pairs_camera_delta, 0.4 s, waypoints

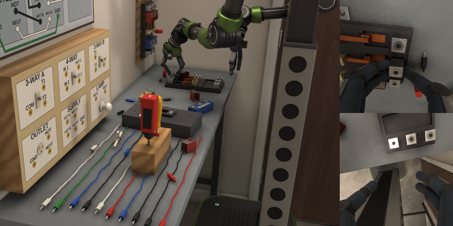R 284 -195 1900, -4 92 38, 36 -34 87, 69, tips 0 -43 145, 12 43 147, -12 42 147. L 16 -192 2032, 5 86 52, -97 -9 23, 19, tips 0 18 145, 12 -19 146, -12 -18 147. Base. Camera 1492, 4 -93 -38

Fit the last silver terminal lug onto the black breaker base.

R: position x=+0 y=+0 z=+0 rotation rx=+0.1 ry=-0.2 rz=+0.0 grip=+1 thumb thumb_x=+0 thumb_y=+1 thumb_z=+0 index index_x=+0 index_y=+1 index_z=-1 middle middle_x=+0 middle_y=+0 middle_z=+0 | L: position x=-1 y=+2 z=+0 rotation rx=+0.2 ry=+0.0 rz=-0.1 grip=-14 thumb thumb_x=+0 thumb_y=-8 thumb_z=-3 index index_x=+0 index_y=+7 index_z=-2 middle middle_x=+0 middle_y=+8 middle_z=-3 | base forward=+0 left=+0 turn_left=+0.0
